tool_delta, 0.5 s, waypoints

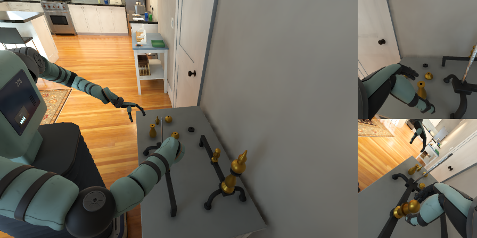R -16 619 450, 0 100 -2, -8 2 100, 38, tips 12 14 104, 18 64 105, 4 65 105. L -198 601 716, 47 77 -44, -68 0 -73, 73, tips 13 3 105, 18 -82 106, 3 -82 106. Base. Camera 1552, 4 64 77, 100 -6 0

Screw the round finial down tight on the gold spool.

R501502499498500423501t500500500i500500500m500500500 L499499500500500500499t500500500i500500500m500500500
